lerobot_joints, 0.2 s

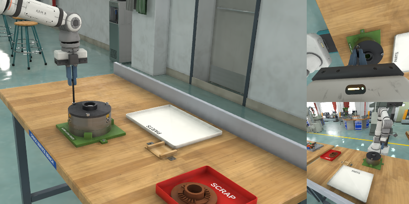R joints -19 8 101 0 71 -68, 490 151 184, 1 0 -100, 100 -5 1, 7. Torso joints 347. Camera 98 -1075 580, 49 80 -35, 86 -51 4
{"j1.pos": -19.4, "j2.pos": 7.7, "j3.pos": 100.7, "j4.pos": -0.2, "j5.pos": 71.2, "j6.pos": -67.5, "grip.pos": 6, "t1.pos": 346.9}

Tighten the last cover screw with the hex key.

{"j1.pos": -19.4, "j2.pos": 7.7, "j3.pos": 100.7, "j4.pos": -0.2, "j5.pos": 71.2, "j6.pos": -67.6, "grip.pos": 0, "t1.pos": 346.9}
